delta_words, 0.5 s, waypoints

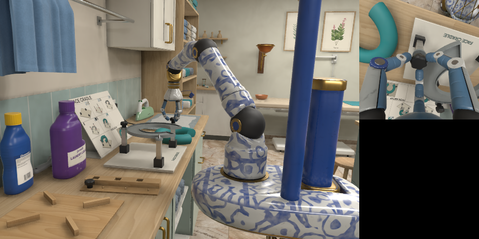R -26 286 1441, 0 100 0, -42 0 -91, 33, tips 0 -25 146, 20 11 146, -21 13 145. Base. Camera 452, 0 20 98, 100 -2 0

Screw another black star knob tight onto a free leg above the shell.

R away 1 ccw 37 close 2t500502501i501501500m501499502 B500500500
